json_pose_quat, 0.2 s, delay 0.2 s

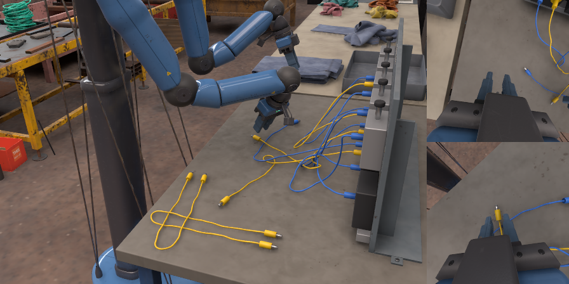R 371 130 59, -43 26 -86, 53 85 0, 24. L 409 440 172, 38 3 -93, 8 -100 0, 24. Base. Camera 732 -1136 681, -35 82 -46, 93 37 -4
{"right": {"position": [0.371, 0.130, 0.059], "rotation": [0.250, -0.264, -0.929, -0.071], "gripper": 0.024}, "left": {"position": [0.409, 0.440, 0.172], "rotation": [0.009, -0.980, -0.041, -0.192], "gripper": 0.024}, "base": [0.000, 0.000, 0.000]}

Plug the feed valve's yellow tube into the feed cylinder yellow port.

{"right": {"position": [0.367, 0.132, 0.039], "rotation": [0.245, -0.259, -0.932, -0.069]}, "left": {"position": [0.409, 0.441, 0.172]}}
